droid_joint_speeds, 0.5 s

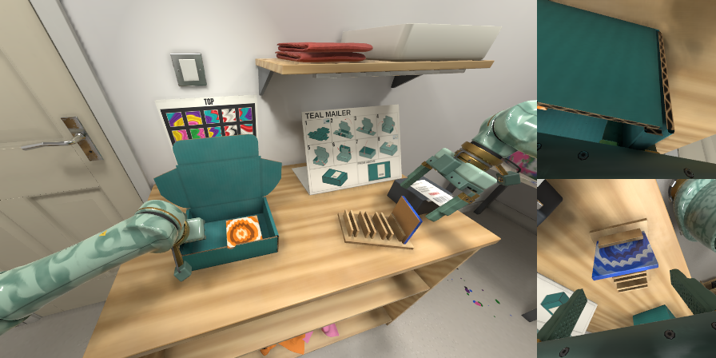R joints 115 92 -90 97 148 -108 -29, 445 -480 137, 15 40 -91, -94 35 0, 110. L joints 78 32 -73 114 74 -110 107, 571 108 22, 53 -2 -85, 3 100 0, 9. Torso joints 198. Base. Head -15 36. Camera 215 -23 445, 78 -21 -59, -26 -97 0

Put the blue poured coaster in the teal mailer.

[-0.05, 0.02, -0.04, 0.02, -0.07, 0.11, -0.07, 0.00, 0.00, 0.00, 0.00, 0.00, 0.00, 0.00, 0.00, 0.93, 0.000, 0.000, 0.000, 0.000, 0.00, 0.00]
